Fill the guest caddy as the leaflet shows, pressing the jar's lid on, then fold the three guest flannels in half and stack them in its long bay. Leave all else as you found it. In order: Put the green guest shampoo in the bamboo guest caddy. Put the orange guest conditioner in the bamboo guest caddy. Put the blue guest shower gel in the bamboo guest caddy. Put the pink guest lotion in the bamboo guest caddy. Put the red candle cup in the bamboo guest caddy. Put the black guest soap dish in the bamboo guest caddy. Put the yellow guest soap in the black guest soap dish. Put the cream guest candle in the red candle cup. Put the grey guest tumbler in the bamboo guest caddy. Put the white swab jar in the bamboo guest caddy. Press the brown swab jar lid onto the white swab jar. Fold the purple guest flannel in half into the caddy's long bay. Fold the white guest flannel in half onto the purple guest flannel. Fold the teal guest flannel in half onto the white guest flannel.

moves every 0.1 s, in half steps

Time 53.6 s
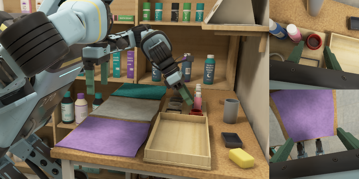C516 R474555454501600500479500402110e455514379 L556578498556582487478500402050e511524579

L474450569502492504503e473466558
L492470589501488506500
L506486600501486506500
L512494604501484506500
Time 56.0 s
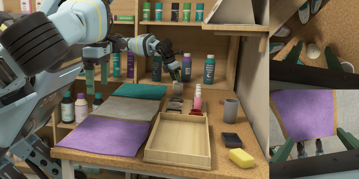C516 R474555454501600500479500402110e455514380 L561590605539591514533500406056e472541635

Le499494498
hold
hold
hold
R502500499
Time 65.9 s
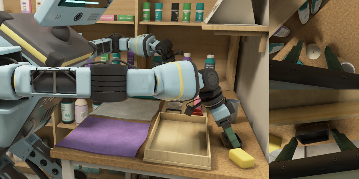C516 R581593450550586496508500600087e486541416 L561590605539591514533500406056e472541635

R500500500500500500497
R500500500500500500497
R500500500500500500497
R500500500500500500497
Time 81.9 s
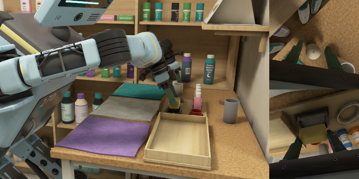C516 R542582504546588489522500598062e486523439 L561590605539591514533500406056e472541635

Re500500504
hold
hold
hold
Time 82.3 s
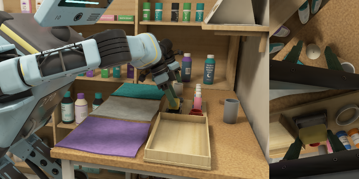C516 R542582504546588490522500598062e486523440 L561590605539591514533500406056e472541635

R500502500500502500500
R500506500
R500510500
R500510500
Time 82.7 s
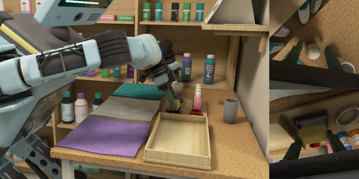C516 R542584504546588489523500597062e486524440 L561590605539591514533500406056e472541635

R498510501503500501500
R498510501
R500510500500500500500
R500510500
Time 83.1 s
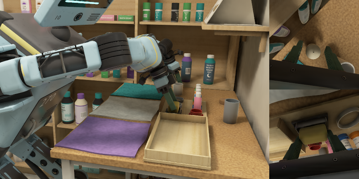C516 R542586505546588490523500597062e486525440 L561590605539591514533500406056e472541635

R500510500
R500510500
R500510500
R500510500
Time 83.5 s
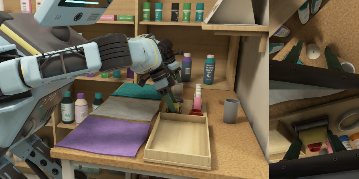C516 R542588505546588490523499597062e486526440 L561590605539591514533500406056e472541635

R500500500500500500497
R500498500498500501497
hold
R500500500500500500500
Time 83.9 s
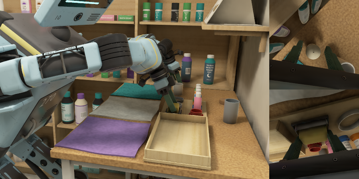C516 R542588505546588489523500597062e486526440 L561590605539591514533500406056e472541635

hold
hold
R499500498500500500510
hold
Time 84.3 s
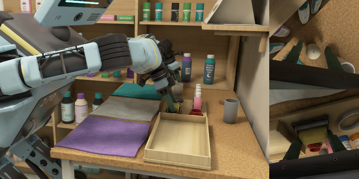C516 R542588504546588490522499597069e486526440 L561590605539591514533500406056e472541635

hold
hold
hold
hold
R498484501
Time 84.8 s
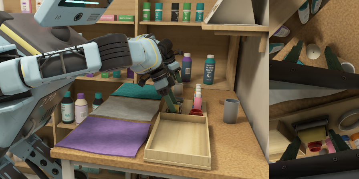C516 R542587504546588490523500597072e486526440 L561590605539591514533500406056e472541635

R493464499
R483438492
R474426485500498500500
R465438476500488504500
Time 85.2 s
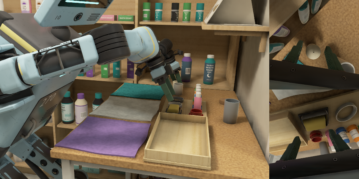C516 R538574502546588491521500598072e484520436 L561590605539591514533500406056e472541635

R458458466498478510497
R454472457499472512500
R451478454499468513500
R447482451499466513500
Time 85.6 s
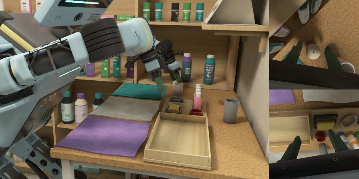C516 R528568493540592499499501600069e481516422 L561590605539591514533500406056e472541635

R445482450499468512497
R444482448499468512500
R444482448498468514500
R444484448498468514500e469498435
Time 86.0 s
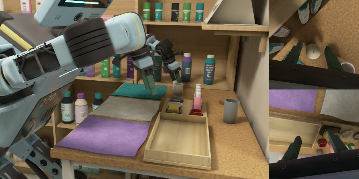C516 R516564482531595506475502597066e476515406 L561590605539591514533500406056e472541635

R444484448498468514497
R444484448499468513500
R445486450499468512500
R446488452496466511500
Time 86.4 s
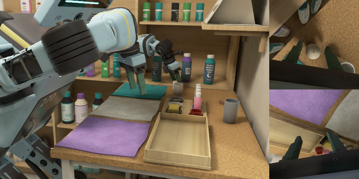C516 R504561471522597511452501588063e469516393 L561590605539591514533500406056e472541635

R447490456493466510500
R450492457493468508500
R450492457493468508497
R448490458493466508500
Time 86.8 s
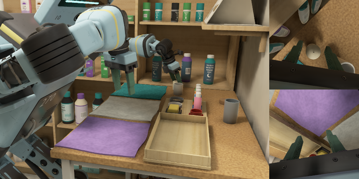C516 R493559461514598511432502573060e462518384 L561590605539591514533500406056e472541635

R448492458492466506500e466500467
R449492459492468506500
R448492458491468509500
R448490458493466508500
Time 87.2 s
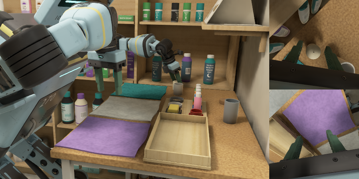C516 R482557452508599507416503554060e455519377 L561590605539591514533500406056e472541635

R448492458493466508496
R448492458493468508500
R451492459493468508500
R458492464494472505500
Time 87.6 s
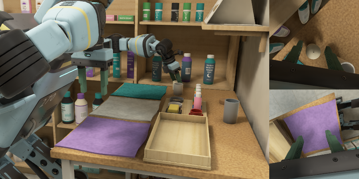C516 R471555443502600503405501532056e448521371 L561590605539591514533500406056e472541635

R465494470494478505500
R475496478495484504500
R485498487497490503500e484498489
R493500494
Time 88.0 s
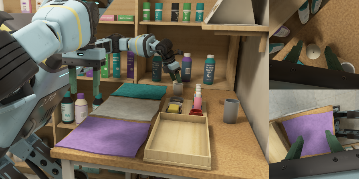C516 R466554439500600500402500522056e444522368 L561590605539591514533500406056e472541635

hold
R500500500
hold
L500500500500500500496
hold
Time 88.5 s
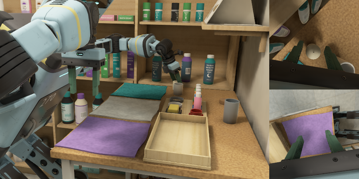C516 R466555439500600500402500522056e443521368 L561590605539591514533500406052e472541635

L500500500500500500496
hold
L500500500500500500496
hold
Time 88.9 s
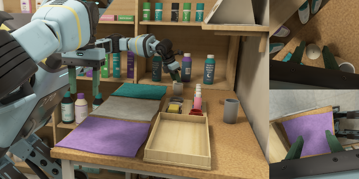C516 R466554439500600500403500522056e443521368 L561590605539591514533500406044e472541635

L500500500500500500496
hold
L500500500500500500496
hold
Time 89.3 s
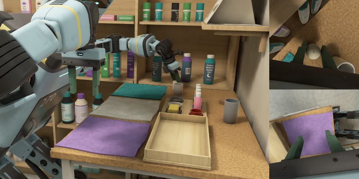C516 R466554439500600500403500522056e443521368 L561590605539591514533500406036e472541635

L500500500500500500496
hold
L500500500500500500496
hold
L500500500500500500496
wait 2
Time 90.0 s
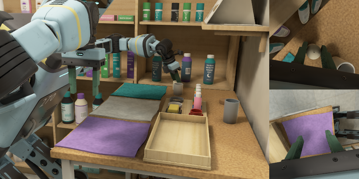C516 R466554439500600500403500522056e443521368 L561590605539591514533500406034e472541635

L500484500
L501462497
L502436495
L500422489
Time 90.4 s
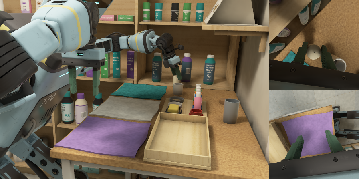C516 R466554439500600500403500522056e443521368 L561581605539591514533500406034e472540634

L499428463500506500500
L498446433500512500500
L497470411501514502500e533476476
L498488402501516502500e536476473
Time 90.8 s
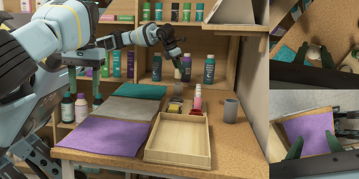C516 R466554439500600500403500522056e443521368 L561571590540591510525500403034e477535631

L498496398500516500500e542478466
L497498396498516501500e541480464
L496496399498516501500
L496498399500518500500
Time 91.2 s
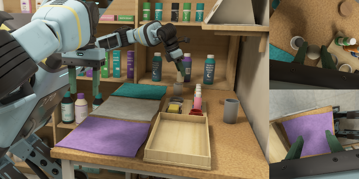C516 R466554439500600500403500522056e443521368 L560570568541591505513500401034e486531623

L492500398500516500500
L489500397500516500500
L485500399500516500500e539482450
L484502400500516500500e536482449
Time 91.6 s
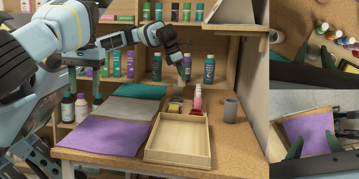C516 R466554439500600500403500522056e443521368 L558570546541591501501500400034e495528613

R500500500 L484502400500516500500e537484442
L484504400498516501500e534486443
L485502399498516501500
L486502401500516500500
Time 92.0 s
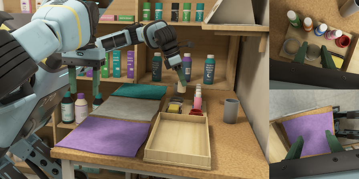C516 R466554439500600500403500522056e443521368 L555571524540591496489500401034e503524600

L493502400500516500500
L505502399500514500500
L526504407500512500500
L544506417499508498500e521500420
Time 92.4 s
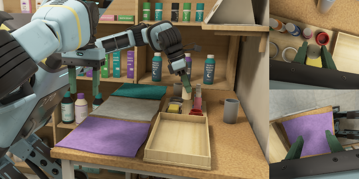C516 R466554439500600500403500522056e443521368 L558572503539592492480501402034e510524583

L547514435497504499500e515502432
L539522454499502498500e511512451
L522526477499502498500
L510522493
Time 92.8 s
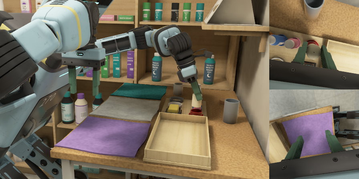C516 R466554439500600500403500522056e443521368 L565576495540591491478500403034e513526571

L503514501
hold
hold
L501500502
L503504501
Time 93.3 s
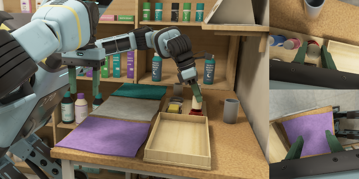C516 R466554439500600500403500522056e443521368 L565577495540591491478500402034e513527571

L503508501
L500512500
L500512500
L500510500501500502500
